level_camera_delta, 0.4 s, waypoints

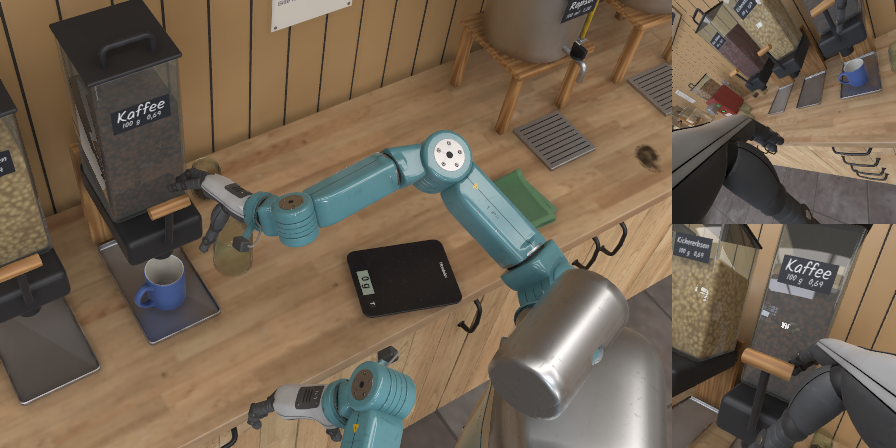R -146 1199 921, -61 79 3, -49 -40 77, 96, tips 15 -12 123, 21 106 124, 4 106 125. L 50 1204 545, 0 100 0, 98 0 -22, 96, tips 15 12 123, 21 -106 124, 4 -106 125. Camera 1541, 7 79 61, 100 -9 0

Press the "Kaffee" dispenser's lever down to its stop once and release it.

R478508461503500503500t500500500i500500500m500500500
